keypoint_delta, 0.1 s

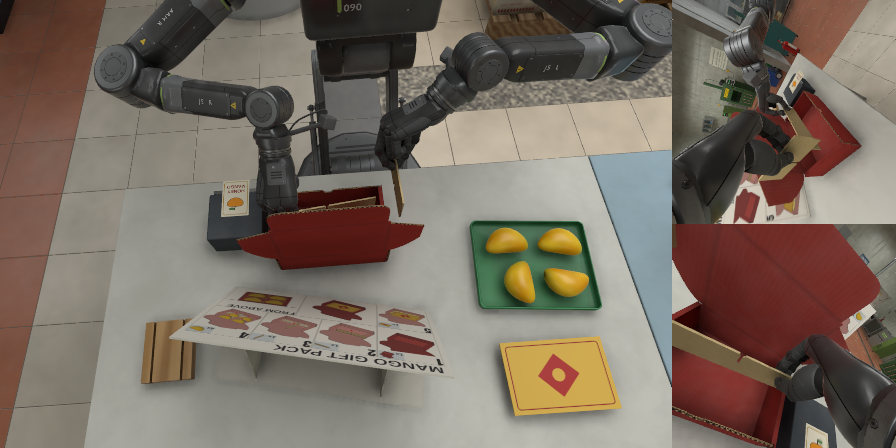R -114 770 361, 1 99 -11, 5 -11 -99, 0, tips 15 39 124, 24 51 126, 6 54 125, -10 43 55, -22 42 51. L 92 680 427, -7 90 -43, 100 9 3, 0, tips 15 -41 124, 24 -54 126, 6 -54 125, -10 -43 56, -22 -42 51. Base. Camera 894, -3 92 40, 100 3 0

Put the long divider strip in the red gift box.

R503513501498500503496499494t503514495i497491496m500495498r500500500l501499501 L476515494501502504501502504t502486495i498507498m500506497r500501500l500500500 B500500500
